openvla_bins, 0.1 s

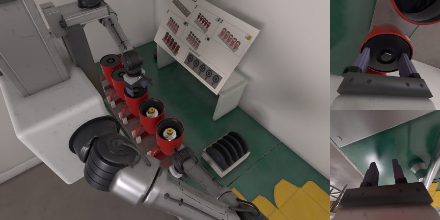R 71 295 907, 0 63 78, 88 -36 29, 36. L -143 -108 1017, 0 63 78, -67 58 -47, 71. Base. Camera 1691, 0 -63 -78

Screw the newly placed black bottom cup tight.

128 128 128 128 128 128 98 128 128 128 128 129 129 192 128 128 128
